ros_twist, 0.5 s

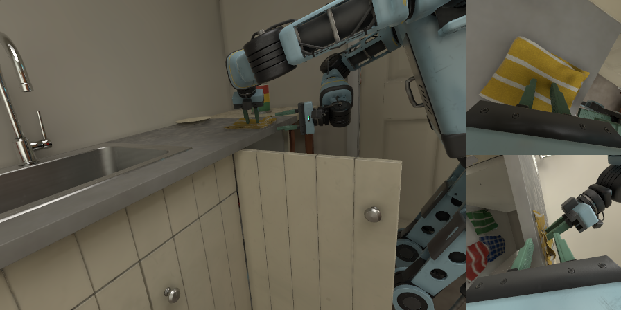R 484 -31 925, 97 24 -5, 5 1 100, 42. L 599 -36 933, 16 -44 -88, -95 -32 0, 28. Base. Camera 133 819 1064, 54 -80 -26, -84 -53 -12

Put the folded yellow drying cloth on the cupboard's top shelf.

right_twist: {linear: {x: 0.000, y: 0.000, z: 0.000}, angular: {x: 0.00, y: 0.00, z: 0.00}}
right_gripper: {position: 0.042}
left_twist: {linear: {x: 0.000, y: 0.000, z: -0.004}, angular: {x: 0.00, y: 0.00, z: 0.00}}
left_gripper: {position: 0.028}
cmd_vel: {linear: {x: 0.000, y: 0.000}, angular: {z: 0.000}}
